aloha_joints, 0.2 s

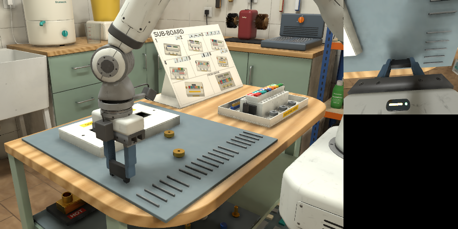R joints -34 37 110 0 32 124, 475 284 37, 0 0 -100, -100 -1 0, 51. Torso joints 506. Base. Camera -10 674 373, 62 -71 -34, -76 -65 -1
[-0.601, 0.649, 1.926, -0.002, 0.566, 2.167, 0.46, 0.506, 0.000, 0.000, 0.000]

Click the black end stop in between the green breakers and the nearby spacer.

[-0.601, 0.611, 1.924, -0.002, 0.607, 2.167, 0.37, 0.507, 0.000, 0.000, 0.000]
